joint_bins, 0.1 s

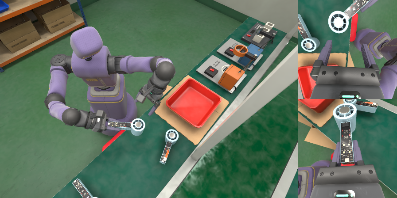R joints 106 -2 -49 62 -84 71 -31, 476 163 120, 2 87 -49, 100 -1 1, 24. L joints -24 124 84 62 -58 110 -25, 422 278 193, 26 -40 -88, -73 -68 10, 68. Torso joints 64. Camera 753 273 778, -53 4 -85, 3 100 2

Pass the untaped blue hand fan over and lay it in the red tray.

133 123 129 123 133 135 124 1 128 128 128 128 128 128 128 255 128
